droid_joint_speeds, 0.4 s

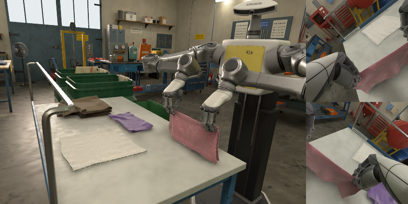R joints 67 45 -73 134 47 -96 100, 527 -63 950, -14 1 -99, 99 -3 -14, 0, tips 19 49 132, 25 63 137, 7 62 136, -11 54 132. L joints 57 58 -65 137 47 -89 86, 535 156 949, -15 0 -99, -99 3 15, 0, tips 19 -49 131, 19 -66 136, 6 -61 135, -11 -57 131. Torso joints 719. Base. Camera 1149 608 1236, -57 -78 -26, -81 58 4

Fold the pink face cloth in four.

[0.06, 0.01, 0.08, -0.02, 0.16, -0.02, -0.04, 1.00, 0.000, 0.002, -0.002, 0.000, -0.002, -0.002, 0.000, 0.000, 0.000, 0.000, 0.000, 0.000, 0.08, 0.00, 0.05, -0.02, 0.16, -0.06, -0.01, 1.00, 0.000, 0.000, 0.000, -0.001, 0.003, -0.002, 0.000, 0.000, 0.000, -0.002, 0.003, 0.000, 0.000, 0.000, 0.000, 0.000]
